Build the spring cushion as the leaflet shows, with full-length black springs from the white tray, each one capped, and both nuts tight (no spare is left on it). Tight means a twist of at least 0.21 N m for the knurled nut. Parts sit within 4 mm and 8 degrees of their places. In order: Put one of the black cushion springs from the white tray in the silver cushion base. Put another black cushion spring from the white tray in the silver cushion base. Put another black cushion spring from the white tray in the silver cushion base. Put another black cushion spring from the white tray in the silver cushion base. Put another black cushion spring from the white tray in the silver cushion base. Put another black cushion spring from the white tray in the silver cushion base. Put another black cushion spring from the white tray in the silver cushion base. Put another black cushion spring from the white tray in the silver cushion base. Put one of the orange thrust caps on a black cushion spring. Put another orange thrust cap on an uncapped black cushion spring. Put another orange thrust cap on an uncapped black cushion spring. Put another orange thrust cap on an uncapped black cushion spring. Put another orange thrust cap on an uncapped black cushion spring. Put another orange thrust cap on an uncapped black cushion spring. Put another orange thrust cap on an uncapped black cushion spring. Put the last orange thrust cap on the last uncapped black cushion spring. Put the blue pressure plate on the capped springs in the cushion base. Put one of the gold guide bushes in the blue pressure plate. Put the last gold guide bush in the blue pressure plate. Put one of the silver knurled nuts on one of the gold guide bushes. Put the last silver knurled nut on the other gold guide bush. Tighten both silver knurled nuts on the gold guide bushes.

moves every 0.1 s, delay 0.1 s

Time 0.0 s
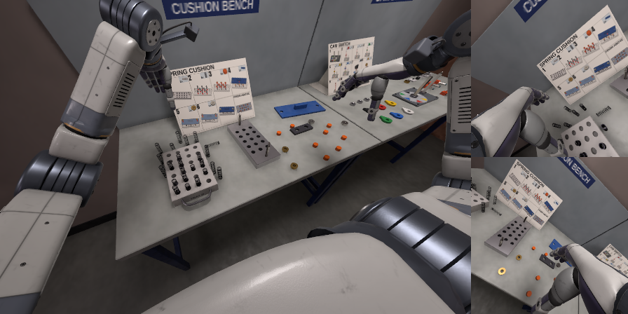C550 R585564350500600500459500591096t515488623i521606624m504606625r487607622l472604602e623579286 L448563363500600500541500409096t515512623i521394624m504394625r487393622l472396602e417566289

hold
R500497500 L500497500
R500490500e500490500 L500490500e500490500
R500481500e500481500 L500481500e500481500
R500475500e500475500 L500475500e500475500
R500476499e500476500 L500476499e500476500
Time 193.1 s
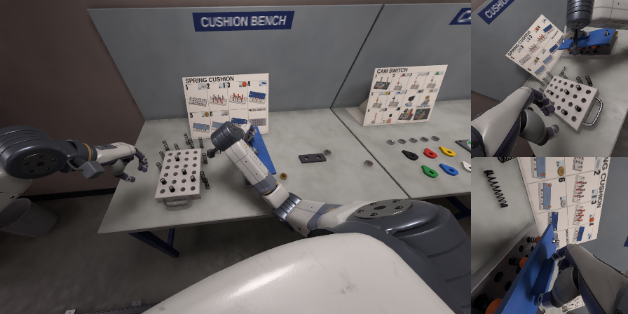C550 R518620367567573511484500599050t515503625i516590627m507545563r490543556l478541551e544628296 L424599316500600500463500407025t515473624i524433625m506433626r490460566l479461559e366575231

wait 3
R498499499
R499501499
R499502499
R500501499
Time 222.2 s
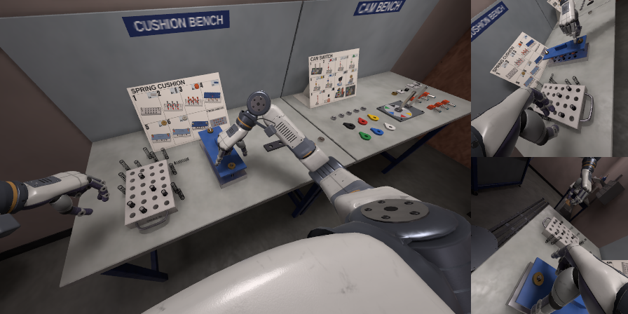C550 R495613342500600500409500459070t515488623i515604624m506543575r490540566l478539560e574606317 L406599292500600500464500407025t515473624i524433625m506433626r490460566l479461559e362564197

R498499504500507500500
R496499508500513500500
R495500511500518500500
R494500513500521500500i500504499
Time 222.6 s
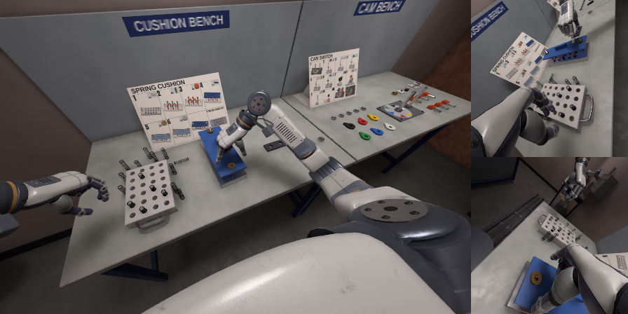C550 R494613344500600500404500472066t515490624i515599626m506544575r490540566l478539560e574606317 L406599292500600500464500407025t515473624i524433625m506433626r490460566l479461559e362564197

R494500513500522500500
R494500513500522501500
R494500513500522501500
R493499513501522500500
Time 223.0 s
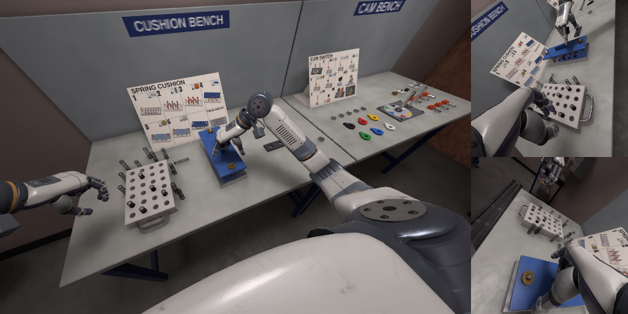C550 R491613349500600499400500501068t515490624i515603625m506544575r490540566l478539560e575607316 L406599292500600500464500407025t515473624i524433625m506433626r490460566l479461559e362564197

R493499513501522500500
R493499513501521500500
R494500513500521500500
R494500513500522500500e489505499
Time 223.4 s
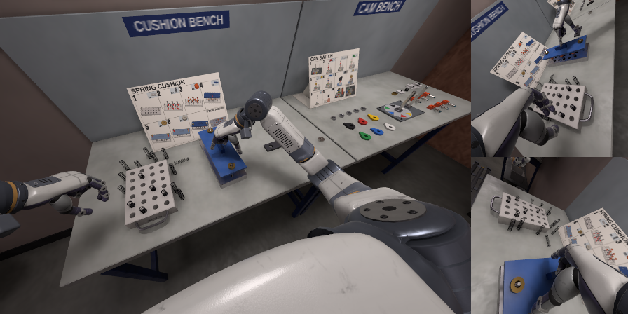C550 R489613354500600500404500528068t515490624i515603625m506544575r490540566l478539560e573608316 L406599292500600500464500407025t515473624i524433625m506433626r490460566l479461559e362564197

R493500513500522500500
R493500513500522500500
R493500513500522500500
R494500513501522500500
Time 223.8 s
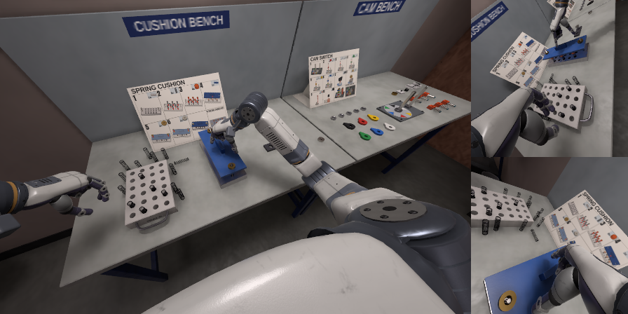C550 R486613359500600499416500555068t515490624i515603625m506544575r490540566l478539560e568610316 L406600292500600500464500407025t515473624i524433625m506433626r490460566l479461559e362564197

R494500513501521500500
R494501513501521500500
R494501513500521500500
R494501512500521500500
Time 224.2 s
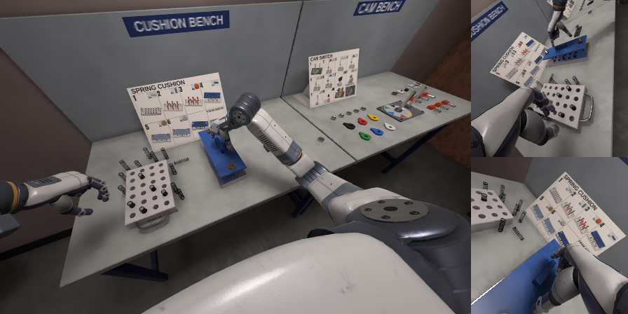C550 R484613364499600500435499576068t515490624i515603625m506544575r490540566l478539560e563611317 L406599292500600500464500407025t515473624i524433625m506433626r490460566l479461559e362564197

R494501511500519499500
R495502509500516499500
R496502507500512500500
R498502505501508500500
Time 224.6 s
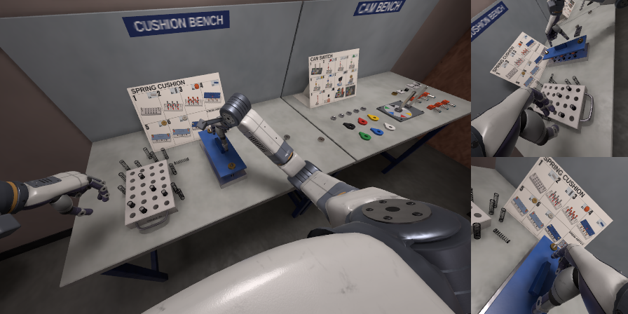C550 R482614368500600500453500588068t515490624i515603625m506544575r490540566l478539560e557611317 L406600292500600500464500407025t515473624i524433625m506433626r490460566l479461559e362564197

hold
hold
R500500500500500500500
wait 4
R500507500
R500513499
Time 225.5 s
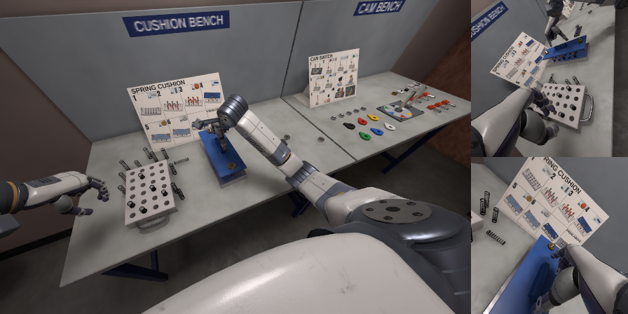C550 R482614369500600501456499590068t515490624i515603625m506544575r490540566l478539560e556612317 L406599292500600500464500407025t515473624i524433625m506433626r490460566l479461559e362564197

R500517499
R500515500500501500500t500506501i499495501
R500512500
R499510500t500505500i500495500
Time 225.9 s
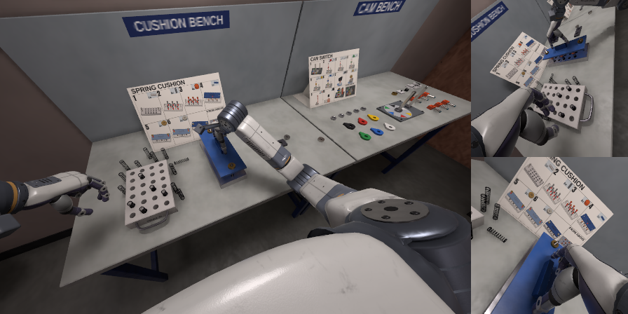C550 R482620368500600500457500590063t515494625i515600625m506544575r490540566l478539560e557614315 L406599292500600500464500407025t515473624i524433625m506433626r490460566l479461559e362564197

Rt500509502i500491502m500500499r500500499l501500499
Rt500503500i500497500r500500501l501500500
Rt500506501i500493501r500500499l500500499
Rt501523500i502477500m500500497r500500498l500501498
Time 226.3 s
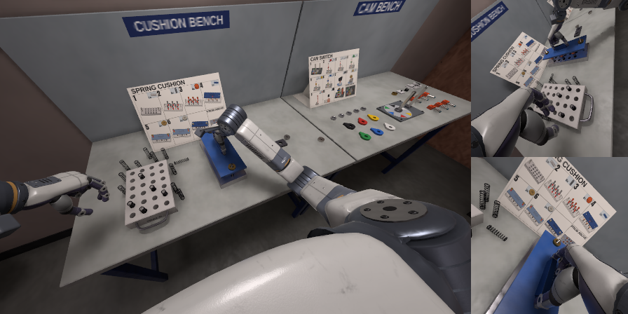C550 R482622368500600500457500590054t515500625i515594626m506544574r490540566l479539559e557614314 L406600292500600500464500407025t515473624i524433625m506433626r490460566l479461559e362564197

Rt502540496i503460496r500500497l500500497
Rt503546493i504455493m500500497r500500497l501500497
Rt503546492i504455492m500500497r500500497l501501498
Rm500500497r500500497l501501498
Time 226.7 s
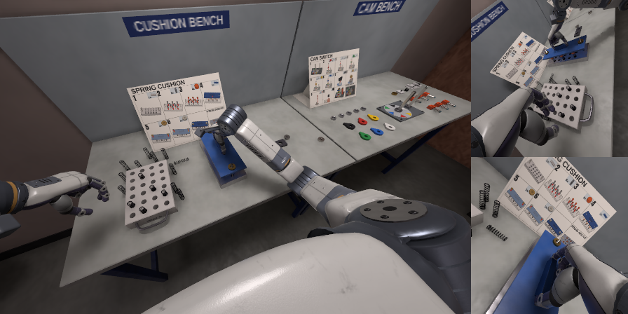C550 R482622368500600500457500590049t516503625i516591626m506544570r490540562l479540556e557614314 L406599292500600500464500407025t515473624i524433625m506433626r490460566l479461559e362564197

R500500500i503455492m500500497r500500497l500500498
Rm500500497l500500498
Rm500500497r500501497l500500498
hold
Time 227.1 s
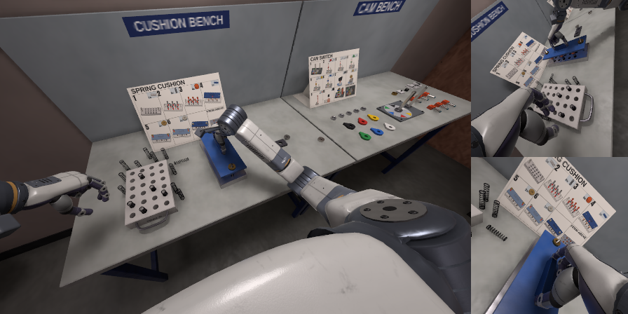C550 R482622368500600501457499590050t516503625i516591626m506544566r490540559l479540553e558614314 L406599292500600500464500407025t515473624i524433625m506433626r490460566l479461559e362564196

Rm500500497r500501498l500501498
hold
Rm500501498r500501499
hold
hold
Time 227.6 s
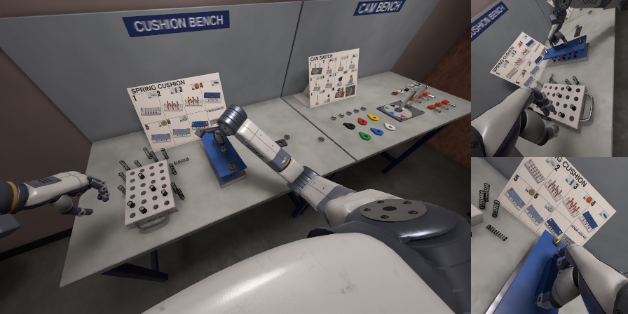C550 R482622368500600501457499590050t516503625i516591626m506545563r490542557l478541551e558614314 L406599292500600500464500407025t515473624i524433625m506433626r490460566l479461559e362564196

R500498500r499501499l500501499
R500497500
R500495500
R500494500
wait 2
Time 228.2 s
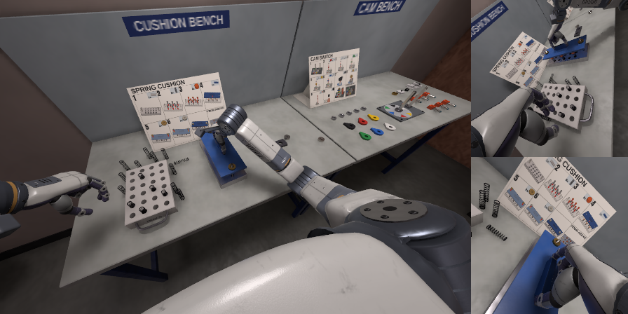C550 R482621368500600500457500590050t516502625i516591626m506545563r490543556l478542551e558614314 L406600292500600500464500407025t515473624i524433625m506433626r490460566l479461559e362564196

hold
hold
hold
R500496499
R500497499
